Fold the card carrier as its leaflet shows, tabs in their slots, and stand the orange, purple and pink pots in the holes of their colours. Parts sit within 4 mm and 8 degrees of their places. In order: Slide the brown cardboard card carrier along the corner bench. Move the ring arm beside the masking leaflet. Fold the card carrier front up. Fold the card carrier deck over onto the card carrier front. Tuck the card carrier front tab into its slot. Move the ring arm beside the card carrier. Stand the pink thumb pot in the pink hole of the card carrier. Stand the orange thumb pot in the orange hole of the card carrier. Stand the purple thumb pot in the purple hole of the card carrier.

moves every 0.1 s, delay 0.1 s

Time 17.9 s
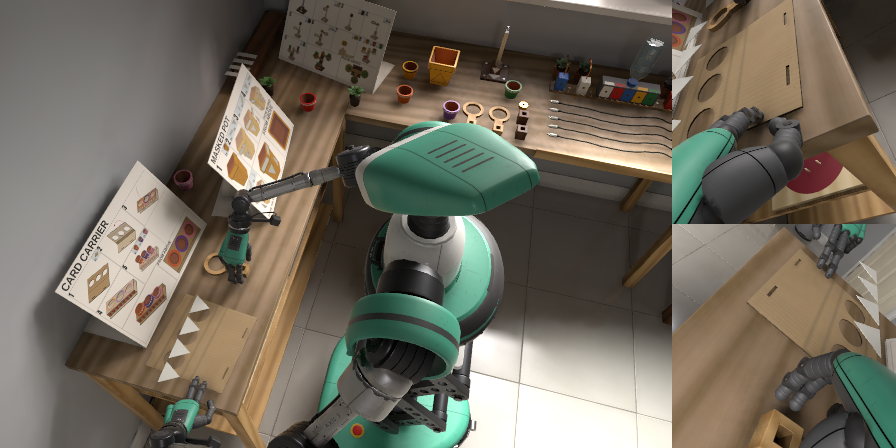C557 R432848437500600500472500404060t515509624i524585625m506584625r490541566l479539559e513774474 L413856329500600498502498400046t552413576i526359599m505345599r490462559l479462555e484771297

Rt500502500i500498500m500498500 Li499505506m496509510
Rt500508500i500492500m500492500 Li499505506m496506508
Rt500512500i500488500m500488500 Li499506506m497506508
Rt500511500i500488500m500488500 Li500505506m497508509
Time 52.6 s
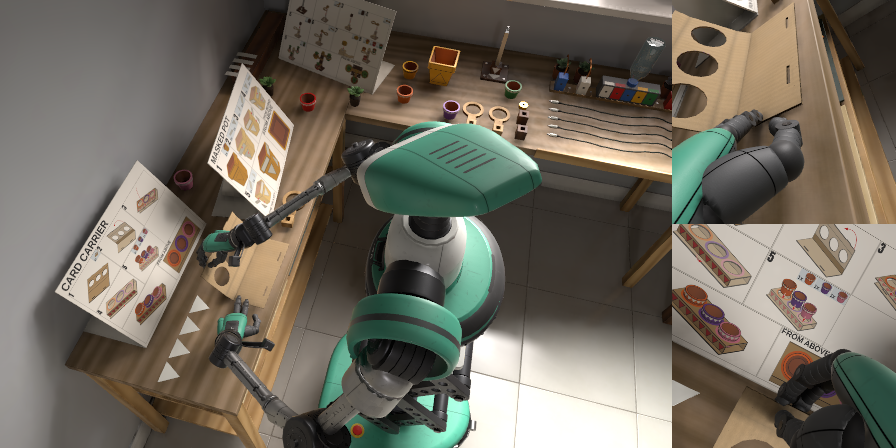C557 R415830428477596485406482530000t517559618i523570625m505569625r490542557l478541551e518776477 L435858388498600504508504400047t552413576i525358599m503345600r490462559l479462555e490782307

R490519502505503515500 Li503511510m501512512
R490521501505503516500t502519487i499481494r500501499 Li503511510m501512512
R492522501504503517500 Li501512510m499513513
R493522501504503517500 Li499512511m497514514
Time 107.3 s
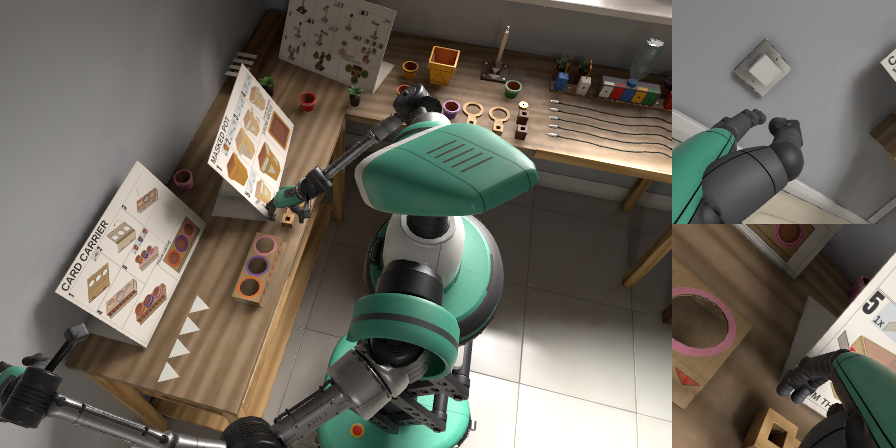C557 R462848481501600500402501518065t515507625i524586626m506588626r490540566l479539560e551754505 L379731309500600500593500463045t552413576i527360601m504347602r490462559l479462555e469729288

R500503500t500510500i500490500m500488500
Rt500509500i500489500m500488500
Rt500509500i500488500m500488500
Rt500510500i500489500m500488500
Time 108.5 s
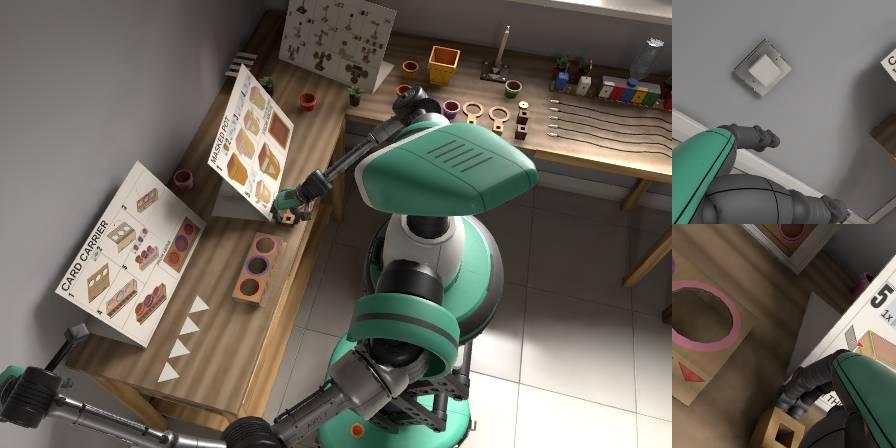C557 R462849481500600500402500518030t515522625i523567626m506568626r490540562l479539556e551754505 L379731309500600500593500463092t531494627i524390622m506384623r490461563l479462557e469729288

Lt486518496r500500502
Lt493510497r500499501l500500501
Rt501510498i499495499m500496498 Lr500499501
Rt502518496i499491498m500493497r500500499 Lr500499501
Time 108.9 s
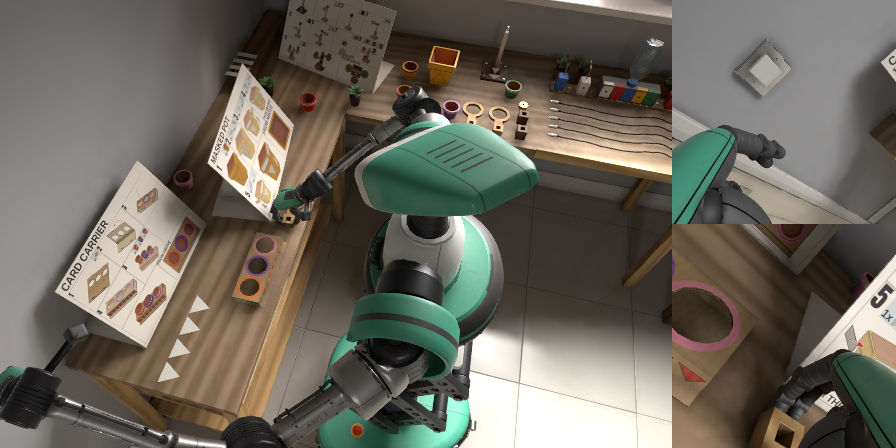C557 R462849481500600500402500518030t515522625i524567626m506568625r490541561l479540555e551754505 L379731309500600500593500463096t516512623i523394624m506394625r490460565l478461559e469729288

R500499500t502523494i499489497m500490496r500501498l500501498 Lt499501500
R501493499r500500497 Lr500499501
R502486498500499500500i498489497r499501497l500501498
R505485493500496500500l500501498
R510486487500492500500t503522494r500501498
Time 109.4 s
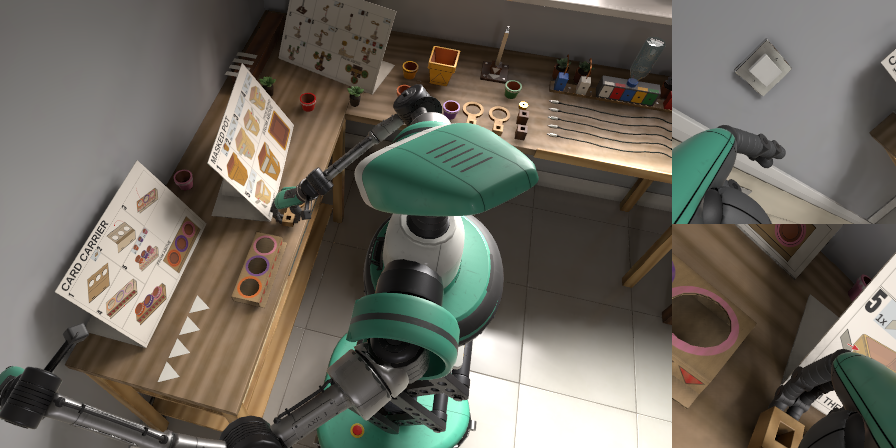C557 R462845481500600500401500517029t515523624i524567626m507567625r490542558l478541552e553751506 L379731309500600500593500463096t515512623i523394624m506394625r490460566l478461559e469729288

R514486480500487500500
R516484477500484500500
R511486475500483500500
R504490476500483499500
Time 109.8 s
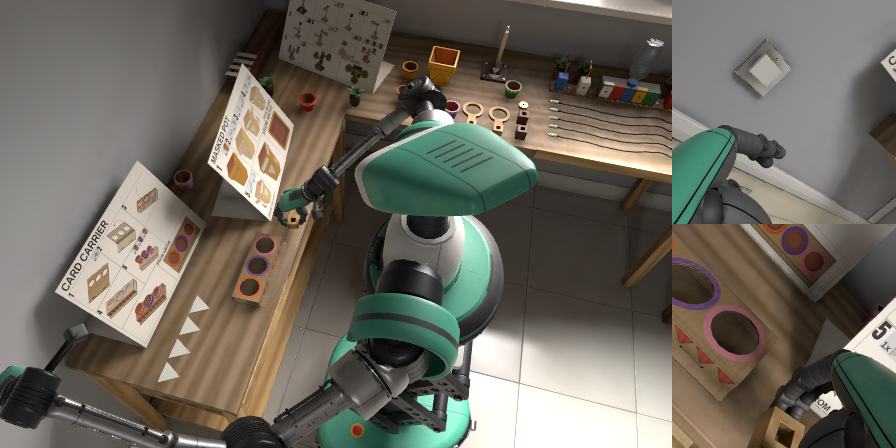C557 R468839472500600501400500498029t515523624i524567626m507567625r490542556l478542551e556746508 L379731309500600500593500463096t515512623i523394624m506394625r490460566l478461559e469729288

R495494477499483499500
R489497478499482499500
R486499479500482500500
R486500479500482500500e480505498
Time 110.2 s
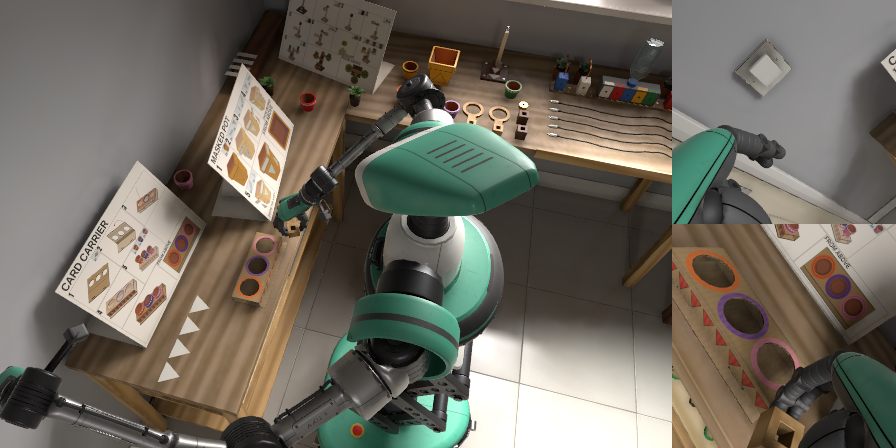C557 R465837463500600500404501472029t515523624i524567626m507567625r490542556l478542551e551748508 L379731309500600500593500463096t515512623i523394624m506394625r490460566l478461559e469729288

R486499480500482500500
R485498480500482500500
R486499479500482500500
R485500479500483500500
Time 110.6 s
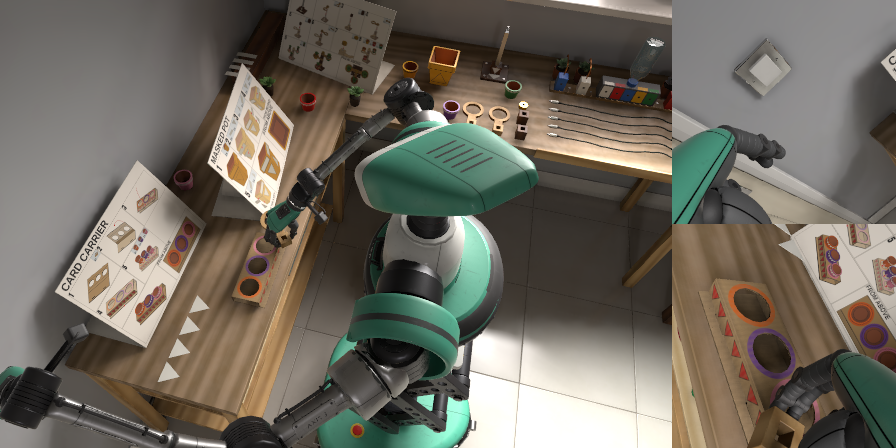C557 R459837454500600501414500448029t515523624i524567626m507567625r490542556l478542551e542750506 L379731309500600500593500463096t515512623i523394624m506394625r490460566l478461559e469729288

R485500480500483500500
R485499480500482500500
R483499482500482500500
R479499485500483500500
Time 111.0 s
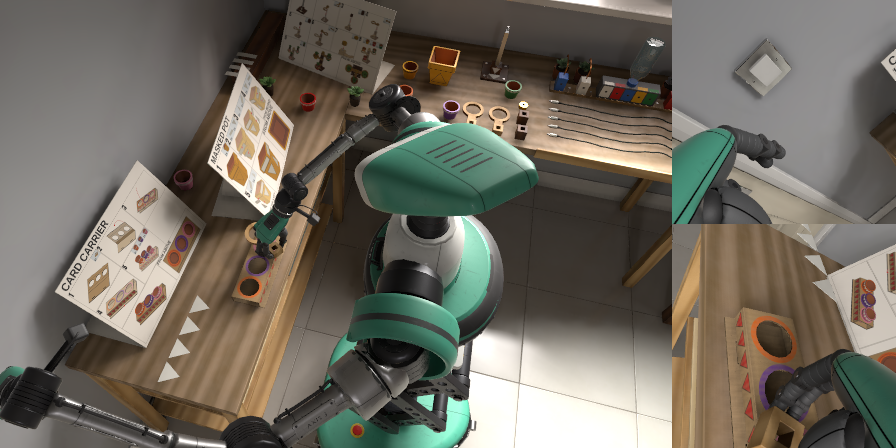C557 R452837444500600500433500426028t515523624i524567626m507567625r490542556l478542551e532753502 L379731309500600500593500463096t515512623i523394624m506394625r490460566l478461559e469729288

R477500489500485500500
R475500492500486500500
R473500496500486500500
R470501498501487500500
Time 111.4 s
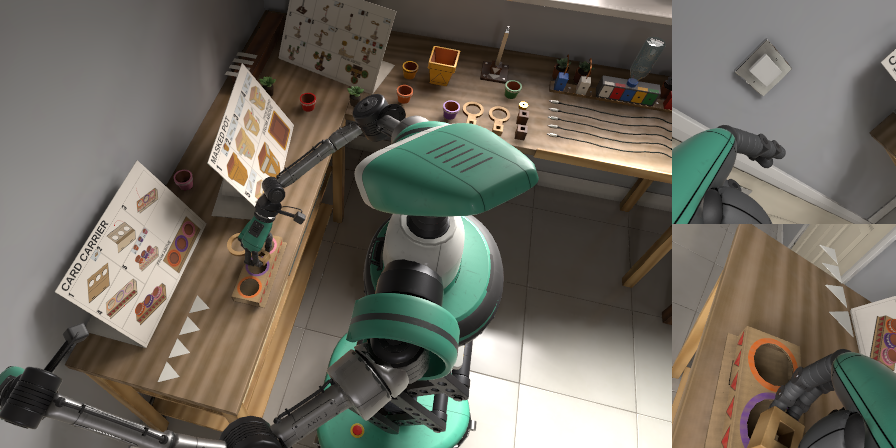C557 R443837440500600500448500415028t515523624i524567626m507567625r490542556l478542551e521756496 L379731309500600500593500463096t515512623i523394624m506394625r490460566l478461559e469729288

R468501499501487500500
R468501499500487500500
R471502499500488500500
R476504500501490501500
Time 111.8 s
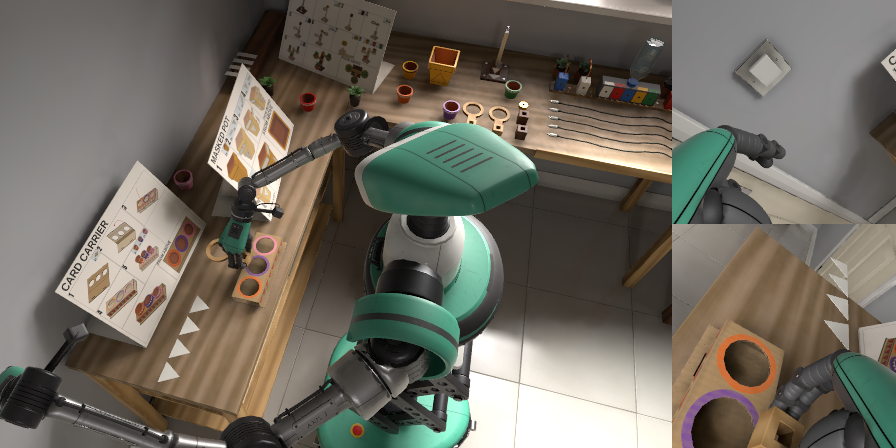C557 R430838439501600500465500406028t515523624i524567626m507567625r490542556l478542551e508760484 L379731309500600500593500463096t515512623i523394624m506394625r490460566l478461559e469729288

R485510500501494501500
R493516500
R498519500500499500500
R499518501
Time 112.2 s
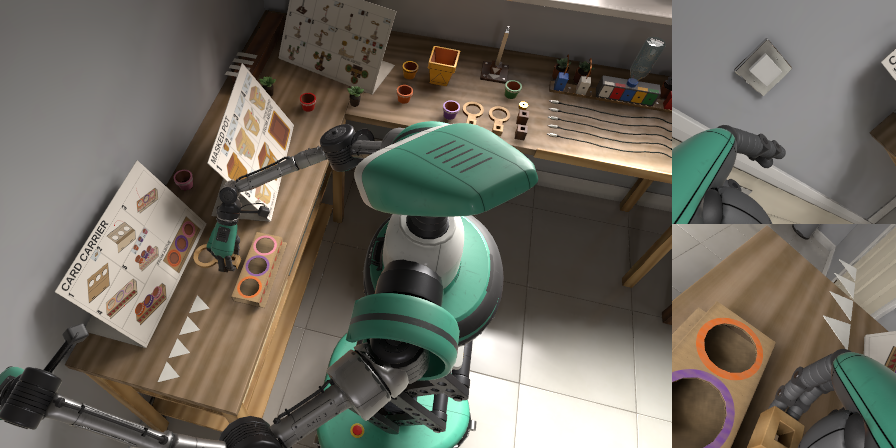C557 R425843439500600500472500404028t515523624i524567626m507567625r490542556l478542551e503762476 L379731309500600500593500463096t515512623i523394624m506394625r490460566l478461559e469729288

R500515500
R500511500
R500505500
hold
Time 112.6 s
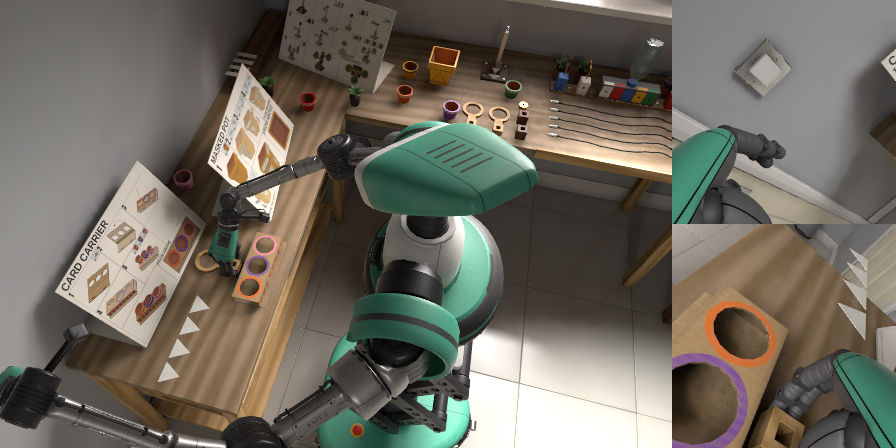C557 R424849439500600500473500404028t515523624i524567626m507567625r490542556l478542551e502764472 L379731309500600500593500463096t515512623i523394624m506394625r490460566l478461559e469729288

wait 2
Rt501511498i500494499m499495499
Rt501500500i500499500m500499500
Rt500499500i500501500m500501500
Rt500499500i499502500m500502500
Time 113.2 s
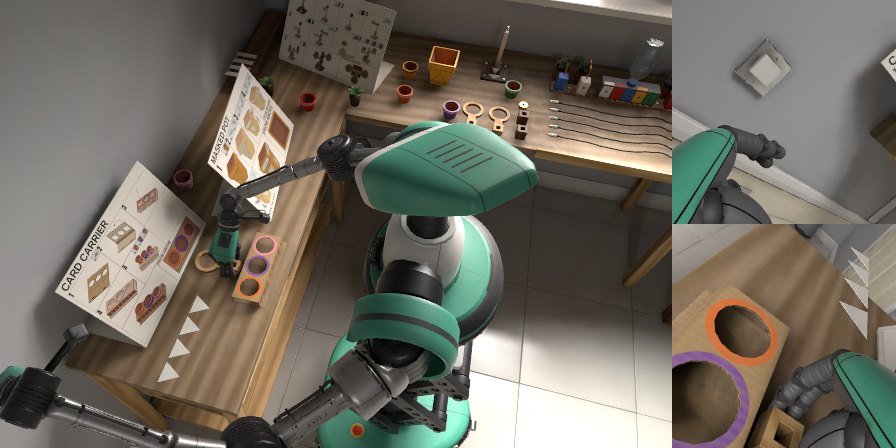C557 R424849439500600500472500404032t516521625i524568626m507568626r490542556l478542551e502764472 L379731309500600500593500463096t515512623i523394624m506394625r490460566l478461559e469729288

Rt500499500i500502500m500503500
Rt500498500i500503500m500503500
Rt500493500i500509500m500508500r500500503l501498502
Rt500488500i500514500m500513500r500499504l500499502
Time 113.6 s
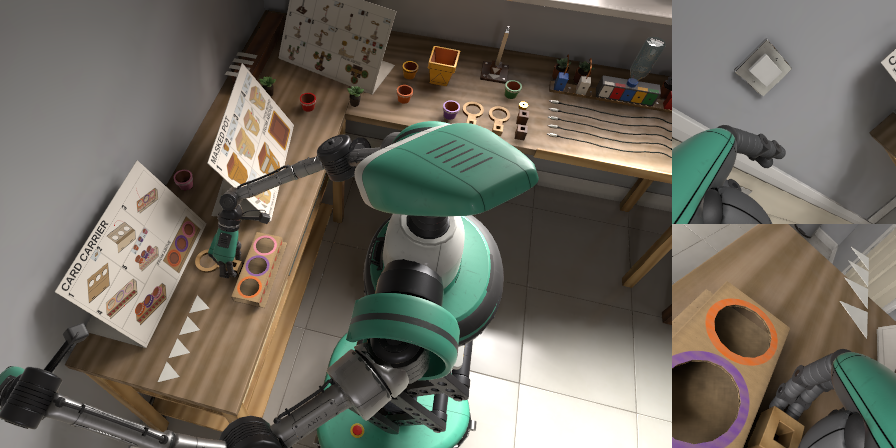C557 R424849439500600500472500404043t515517625i524575626m507575626r490542558l478541552e502764472 L379731309500600500593500463096t515512623i523394624m506394625r490460566l478461559e469729288

Rt500484500i500517500m500516500r500497504l500498505
Rt500484499i500516499m500516499r500499505l500500504
Rt500491499r500499504l500499502
Rt500496500r500501503l500500502
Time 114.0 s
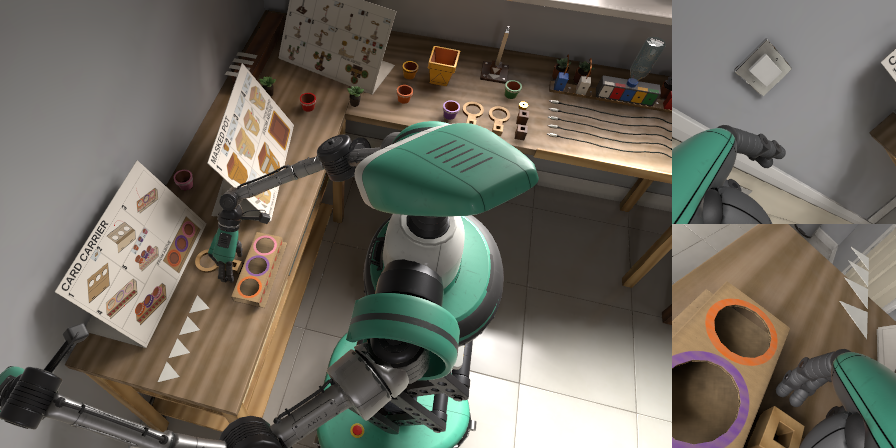C557 R424849439500600500472500404077t515501624i524592625m507592625r490540563l478540556e502764472 L379731309500600500593500463096t515512623i523394624m506394625r490460566l478461559e469729288

Rm500502500r500500502
Rr500500502l501500502
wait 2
R500496500l500500501
R500489500e501493510
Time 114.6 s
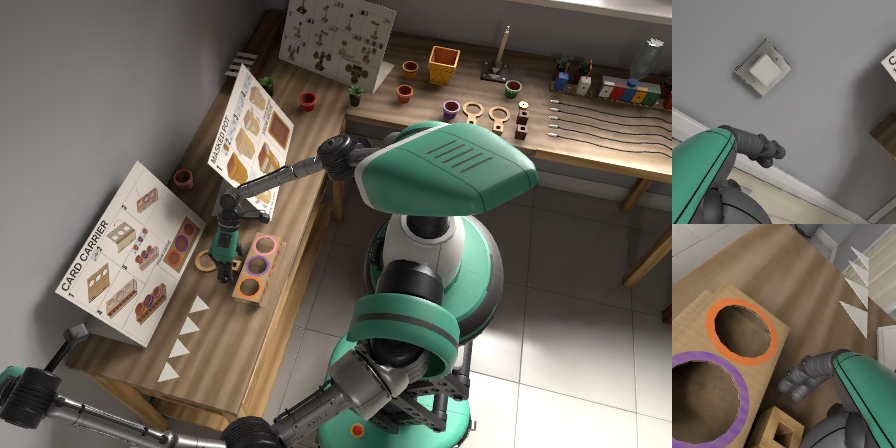C557 R424848439500600500472500404079t515500625i524594625m507594625r490540566l479540559e502764472 L379731309500600500593500463096t515512623i523394624m506394625r490460566l478461559e469729288

R500478500e503488517
R501468500e506485521
R499458498500502500500e506483521
R495453495500505500500e504480518
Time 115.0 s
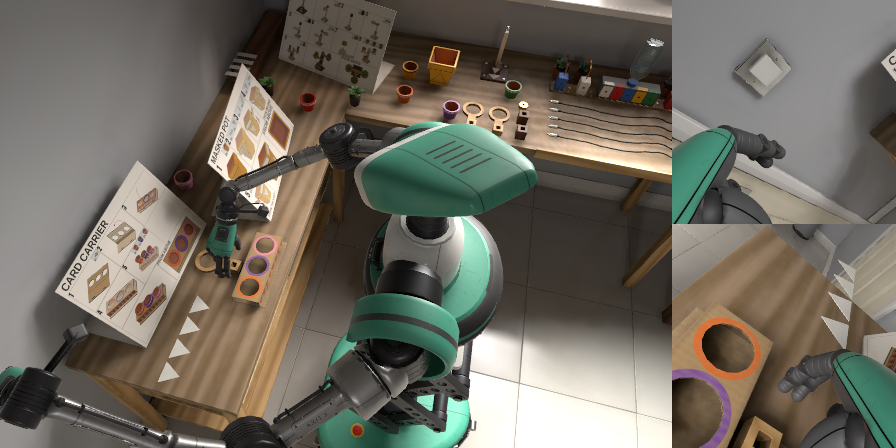C557 R424836439500600501471500404079t515500625i524594625m507594625r490540566l479540559e504758481 L379731309500600500593500463096t515512623i523394624m506394625r490460566l478461559e469729288

R489451490500509500500 L501500500
R483452485500513500500
R481454481500516500500
R480454481500517500500
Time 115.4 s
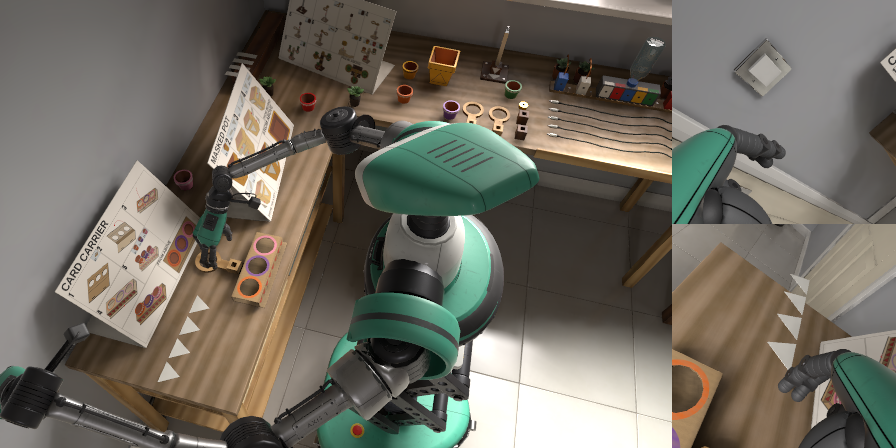C557 R418815433500600501455501410079t515500625i524594625m507594625r490540566l479540559e502750484 L379731309500600500593500463096t515512623i523394624m506394625r490460566l478461559e469729288

R479453481499517500500e489477499
R479453481499517501500e487475497
R479453481500517501500
R480453480500517500500
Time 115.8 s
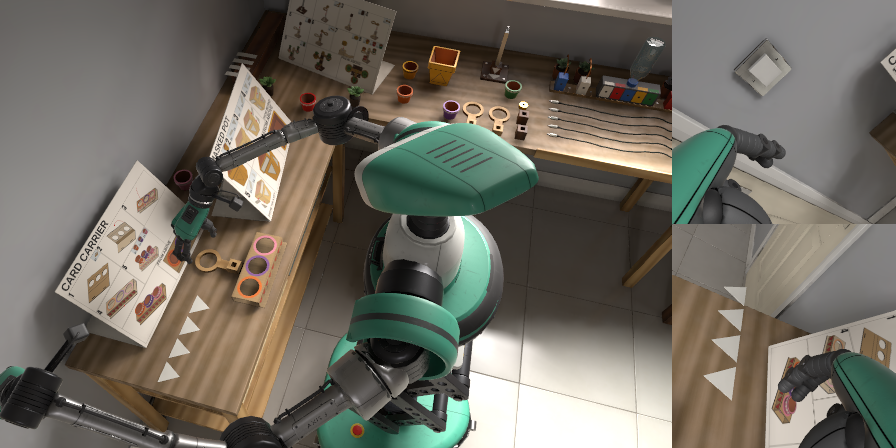C557 R409796425500600500435500424079t515500625i524594625m507594625r490540566l479540559e497740483 L379731309500600500593500463096t515512623i523394624m506394625r490460566l478461559e469729288

R480453481500517500500
R480453481500517501500
R480454482500517501500
R481456483500516501500e484473480
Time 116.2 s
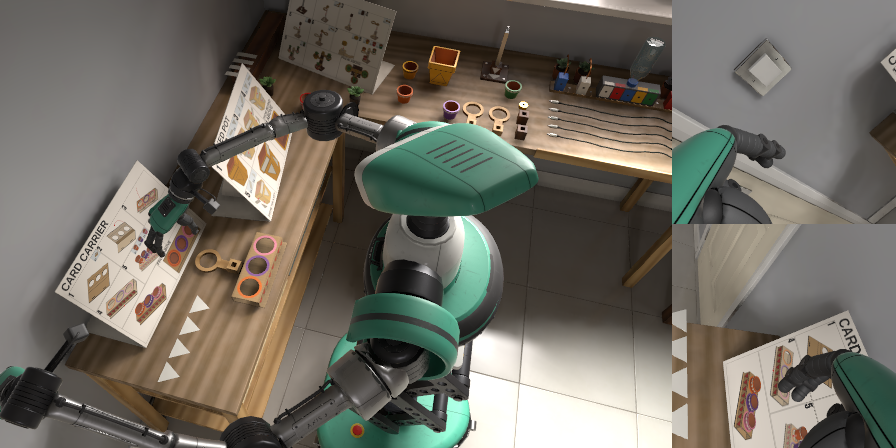C557 R401776417500600500418500442079t515500625i524594625m507594625r490540566l479540559e491731477 L379731309500600500593500463096t515512623i523394624m506394625r490460566l478461559e469729288

R484463485500513501500
R488473489500509500500
R493484494500506500500
R497493498
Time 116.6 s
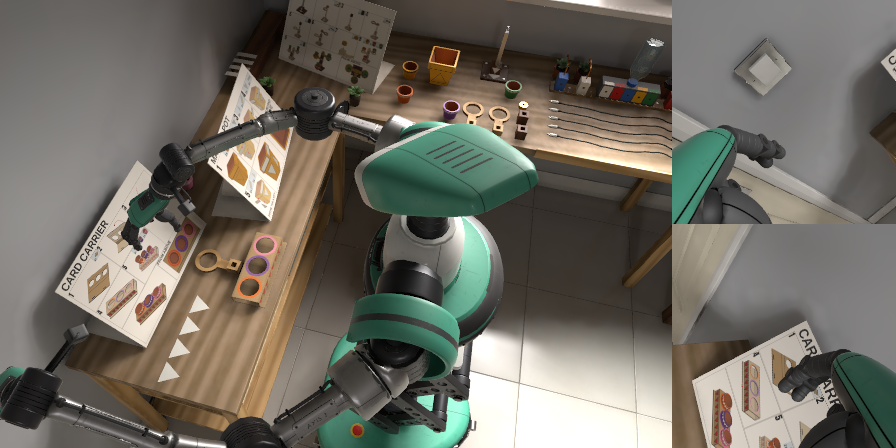C557 R396765412501600500411501455079t515500625i524594625m507594625r490540566l479540559e487724470 L379731309500600500593500463096t515512623i523394624m506394625r490460566l478461559e469729288

R500499500
hold
hold
B500500498
B500498490
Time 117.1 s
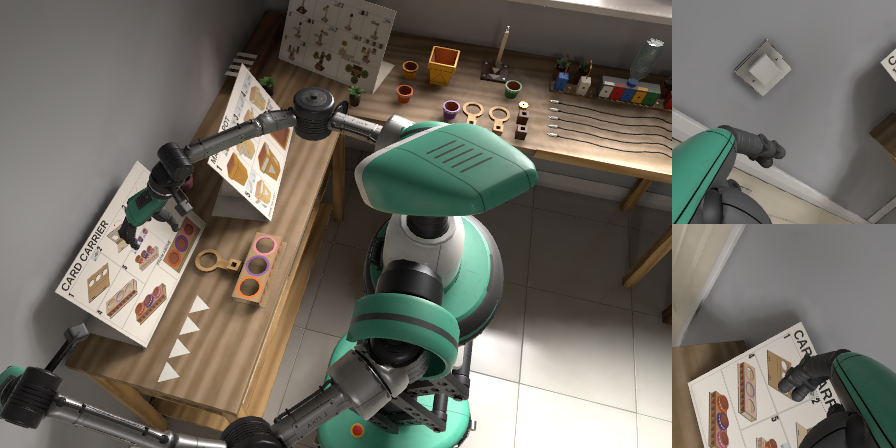C557 R396764412500600500411500455079t515500625i524594625m507594625r490540566l479540559e487723470 L379731309500600500593500463096t515512623i523394624m506394625r490460566l478461559e469729288

B501496479
B501493468
B501491458
B501489448
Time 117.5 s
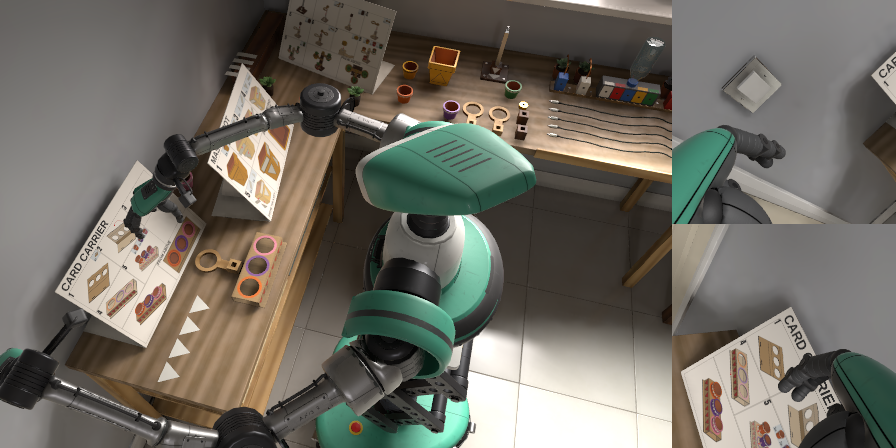C557 R399764427500600501407501463079t515500625i524594625m507594625r490540566l479540559e495723477 L373732326500600500589500455096t515512623i523394624m506394625r490460566l478461559e461729298

B502488440
B502486432
B501485426
B501484422
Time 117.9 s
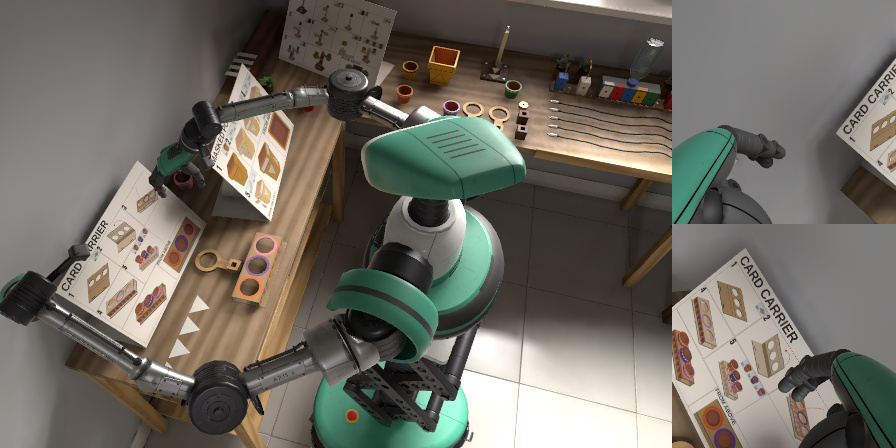C557 R409764456500600500402501479079t515500625i524594625m507594625r490540566l479540559e515723491 L367731361500600500581500441096t515512623i523394624m506394625r490460566l478461559e447729321

B502483420
B502483418
B501483419
B501484421
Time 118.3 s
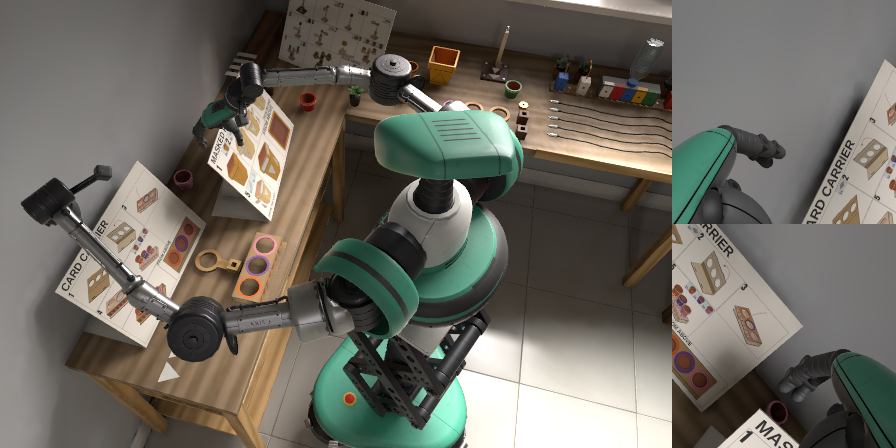C557 R431765493500600500400500503079t515500625i524594625m507594625r490540566l479540559e542723502 L368731411500600500565500424096t515512623i523394624m506394625r490460566l478461559e436729353

L501499498500500501500 B502485425
B502486430
B501487438
B501489446
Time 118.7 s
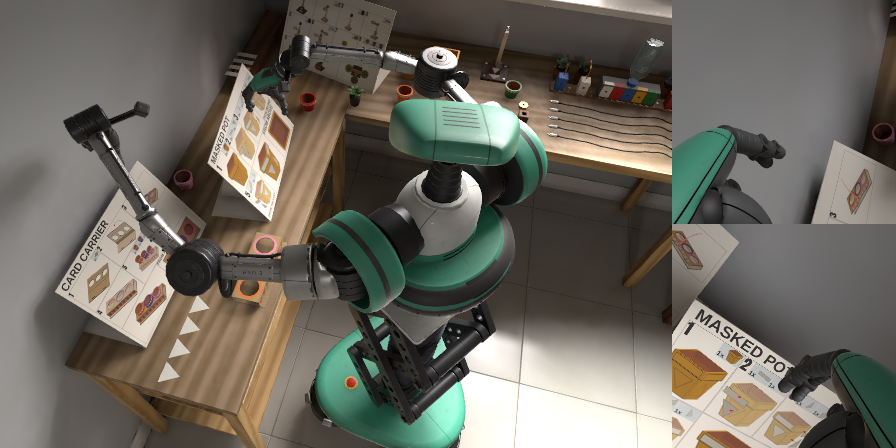C557 R458764521500600500403500524079t515500625i524594625m507594625r490540566l479540559e568723506 L379731454500600500547500412096t515512623i523394624m506394625r490460566l478461559e434729382

B501491455
B501493465
B501495476
B501497487
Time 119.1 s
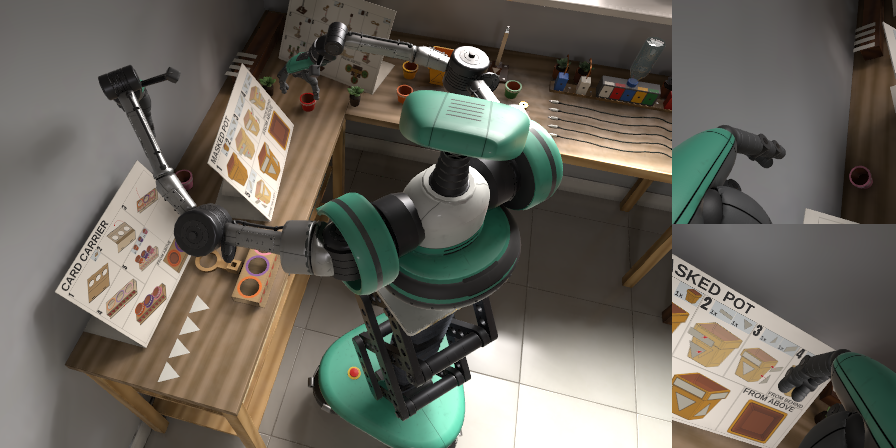C557 R476764534500600500407500536079t515500625i524594625m507594625r490540566l479540559e581723506 L389731477499600500536500407096t515512623i523394624m506394625r490460566l478461559e434729397

hold
hold
hold
hold
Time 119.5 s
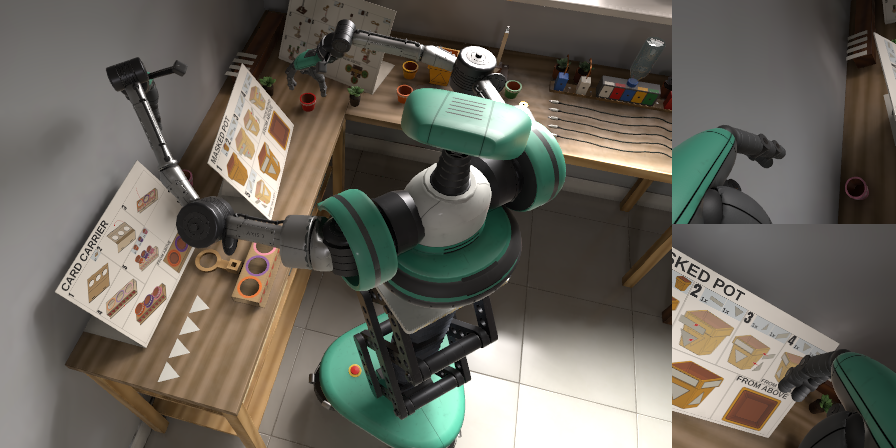C557 R478764536500600500407500537079t515500625i524594625m507594625r490540566l479540559e582723506 L390731480500600500535500406096t515512623i523394624m506394625r490460566l478461559e435729398

hold
hold
R500501500 L500501500
R500505499e499513501 L500505500e500507502
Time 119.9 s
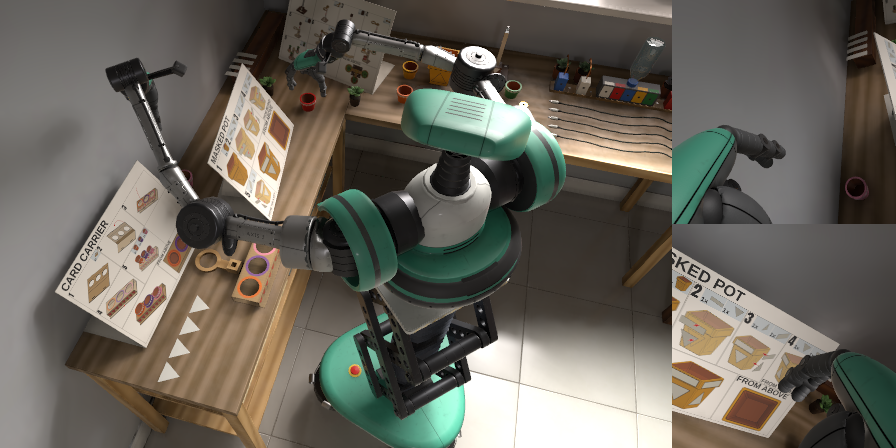C557 R478765536500600500407500537079t515500625i524594625m507594625r490540566l479540559e582723506 L390732480500600500535500406096t515512623i523394624m506394625r490460566l478461559e435730398

R500511499e498524501 L500511500e500515504
R500517500e498530502 L500517501e500522505
R499519501e498531503 L499519501e499524504
R500525501e498535503 L500525501e498528504
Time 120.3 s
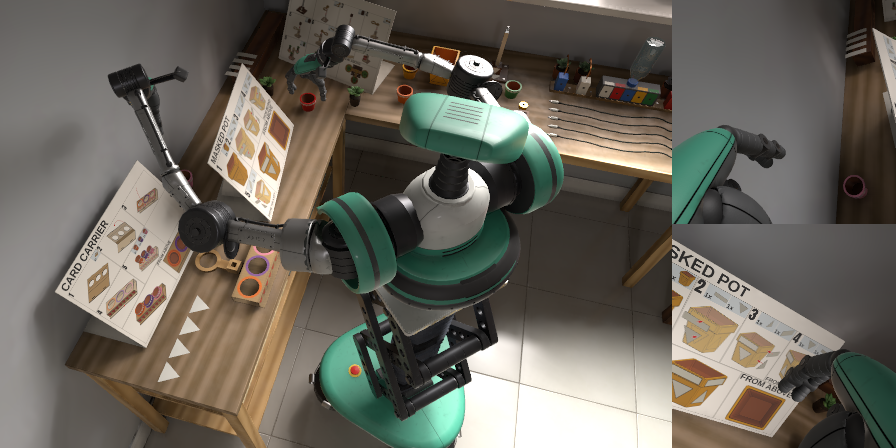C557 R478770536500600500407500537079t515500625i524594625m507594625r490540566l479540559e582735507 L390737480499600500535500406096t515512623i523394624m506394625r490460566l478461559e434738400

R500525500e498534503 L500525500e498528503
R500522500500500500500e499529503 L500521500e498524502
R500520499e498527503 L500520499e498522502
R500517499e499524504 L501517500499500500500e498520503
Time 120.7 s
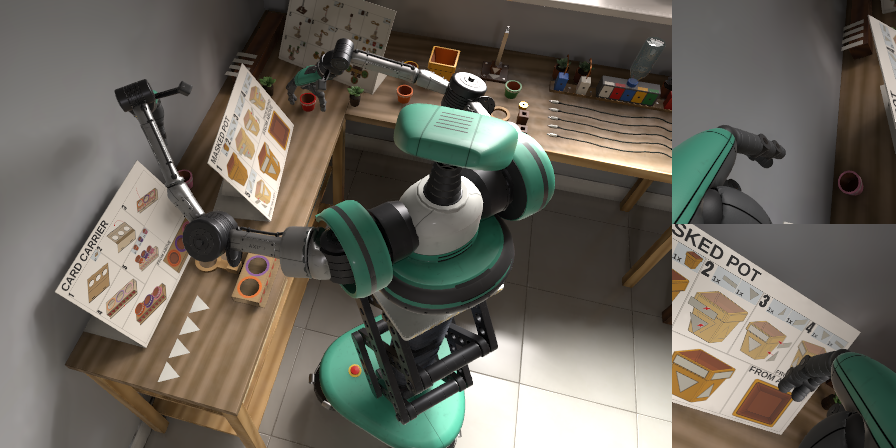C557 R478780536501600500407501537079t515500625i524594625m507594625r490540566l479540559e581748508 L390747480500600500535500406096t515512623i523394624m506394625r490460566l478461559e434749400

R500518500e499525504 L501518500e497521503
R500519501e499526505 L500519500e497523503
R500521500499500500500e498528505 L499520500e497525503
R500521500e498529505 L500522500e497526503
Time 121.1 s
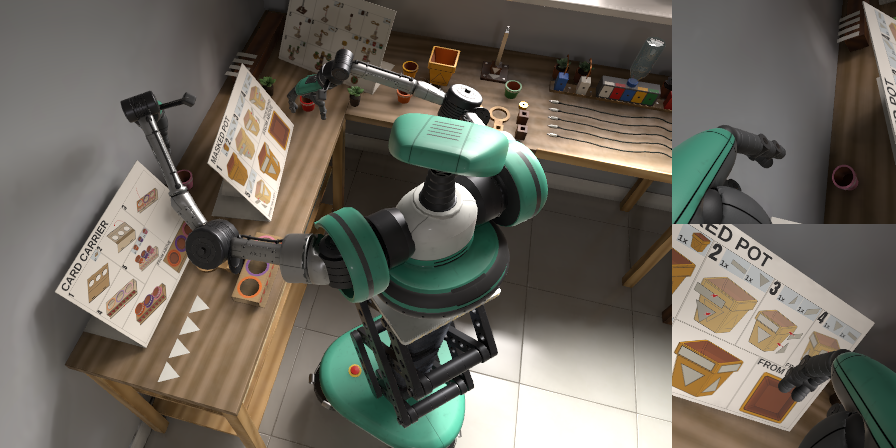C557 R478790536501600499407501537079t515500625i524594625m507594625r490540566l479540559e581759510 L390757480499600499535499406096t515512623i523394624m506394625r490460566l478461559e432759401

R500521500e499529505 L500521500500500499500e497525502
R500520500e498527505 L500520500e496524503
R500521500e498528505 L500520500e497525503
R500520500e498528505 L500520500e497525502
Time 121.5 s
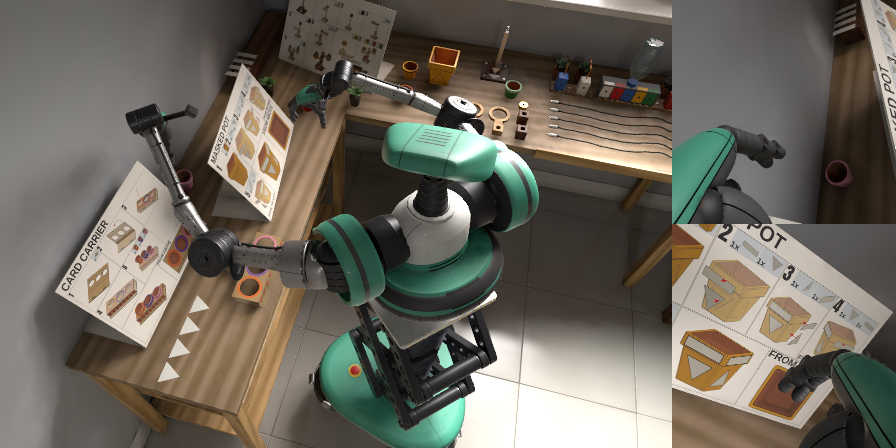C557 R478798536501600499407501537079t515500625i524594625m507594625r490540566l479540559e580772512 L390765480500600499535499406096t515512623i523394624m506394625r490460566l478461559e431769402

R500519499e498527506 L500520500e496524502
R500520499e498528506 L500520499e496526503
R500520500e498529506 L500519500e496526504
R500521500e497530506 L501521500e496526503
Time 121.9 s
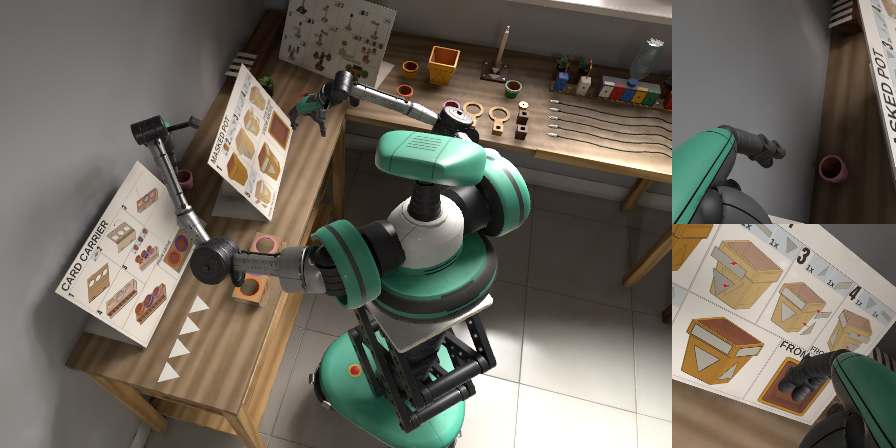C557 R478807536501600499407501537079t515500625i524594625m507594625r490540566l479540559e580784515 L390774480500600499535499406096t515512623i523394624m506394625r490460566l478461559e429780403

R500520500e497530506 L501520500e496526503
R500520499e497530506 L500521499e496526503
R500519499e497530506 L500519499e496525504
R500518499e497529506 L500518499e496525504
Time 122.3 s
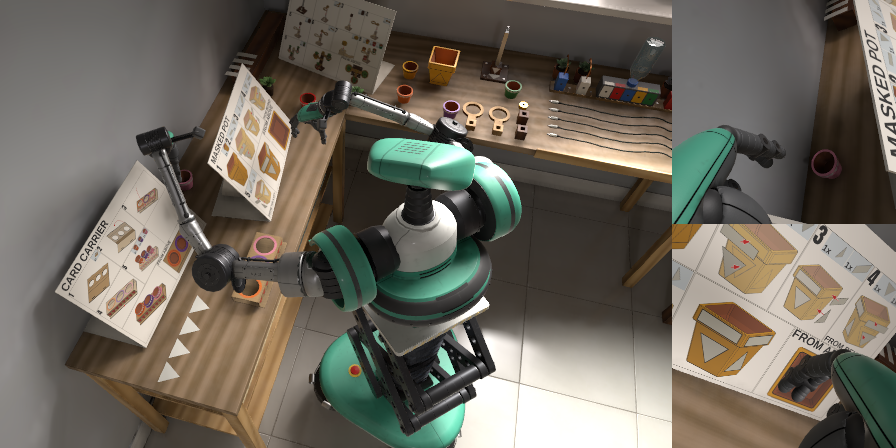C557 R478816536501600499407501537079t515500625i524594625m507594625r490540566l479540559e579797517 L390782480500600499535499406096t515512623i523394624m506394625r490460566l478461559e428791405

R500518500e496529506 L500517499e495525504
R500517500e495530507 L501517499e495525505
R500514499e494531507 L501514500e495525507
R500508499501500500500e494525506 L501509499501500500500e496519507
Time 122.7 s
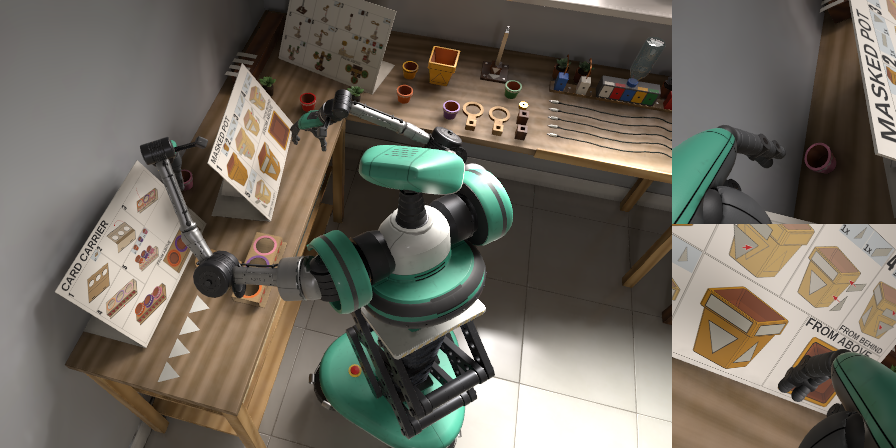C557 R478823536501600499407501537079t515500625i524594625m507594625r490540566l479540559e577809520 L390790480500600499535499406096t515512623i523394624m506394625r490460566l478461559e426802407

R501503499e495516502 Le498511504
R501498499 L501498498
hold
hold
